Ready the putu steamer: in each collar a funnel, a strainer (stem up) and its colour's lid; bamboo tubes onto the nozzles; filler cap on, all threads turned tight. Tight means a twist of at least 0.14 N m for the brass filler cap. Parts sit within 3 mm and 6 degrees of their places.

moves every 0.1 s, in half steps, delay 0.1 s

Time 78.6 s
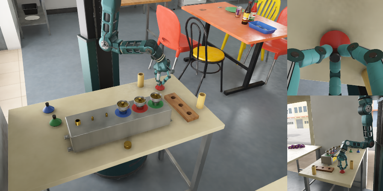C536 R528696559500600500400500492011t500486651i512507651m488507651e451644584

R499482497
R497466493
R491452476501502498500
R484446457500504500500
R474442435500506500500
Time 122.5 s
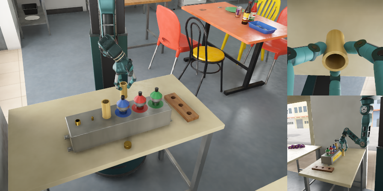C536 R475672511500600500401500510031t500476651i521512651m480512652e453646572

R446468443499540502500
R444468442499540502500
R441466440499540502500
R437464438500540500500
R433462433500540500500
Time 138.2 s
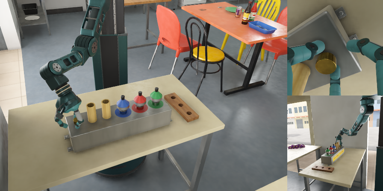C536 R427677446500600501419500559046t500472652i525515652m468518654e434621519

R547500503t500498500m509495498
R534500517t500499500m511494498
R517502534m509495498
R503500542m502499500
R487502544m499501500
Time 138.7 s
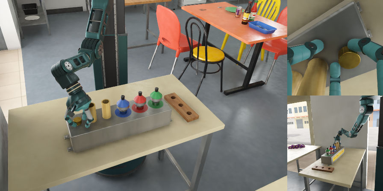C536 R436677449500600499419500558044t500470653i530517654m477513652e438626523

R478504540i493496498
R470502526i490494498
R465500507i490494497
R463500487i497498499
R466502472i501500500
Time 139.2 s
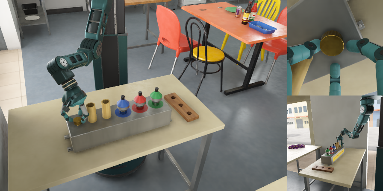C536 R429677456501600500419501558043t500468653i524514652m475515652e436629527

R473502460
R483502459t500508498
R503500464t500509497
R522498471t500504498
R541498483499500502500t500500501
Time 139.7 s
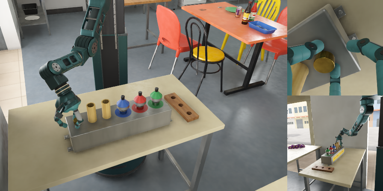C536 R426677447501600501419500559043t500472652i525515652m473516653e433622520

R552500492t500498501
R549502504m509495498
R536502518m511494498
R516500531m508495498
R500500538m501499500
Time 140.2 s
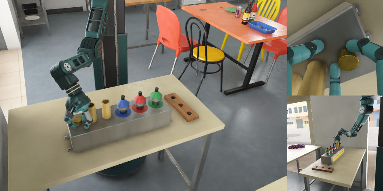C536 R436677448500600500419500559042t500470652i526515652m475515652e438625521

R478500524
R466500505i494496499m498501501
R474498493i492495498
Ri496498499m499501500
Ri499500500
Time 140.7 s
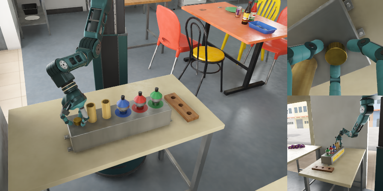C536 R431677450500600500419500559042t500470652i525515652m475514653e436626523

hold
R497500505
R489500521
R482502533
R476502516
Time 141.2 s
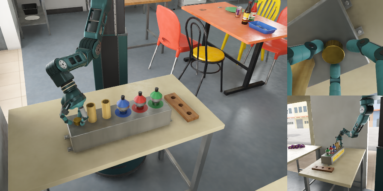C536 R429677453500600500419500559043t500469653i525515653m474515652e436627524

R473502490
R477502469t500507499
R484502462t500509498
R503502462t500510498
R522500469
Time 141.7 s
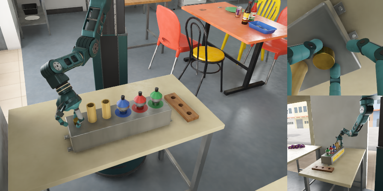C536 R426677448500600500419500559042t500470653i525515653m474515652e433623521

R539498482t500499500
R551498494
R548500506m510494498
R536502518m511493498
R518502532m508495498
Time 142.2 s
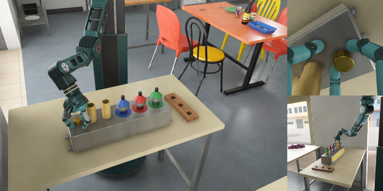C536 R434677447500600500419500558044t500471652i525515653m472516653e437623520

R501500540m501499500
R485502543i498499499m498501500
R478502540i493496498
R470502526i490494497
R465500507i491495497
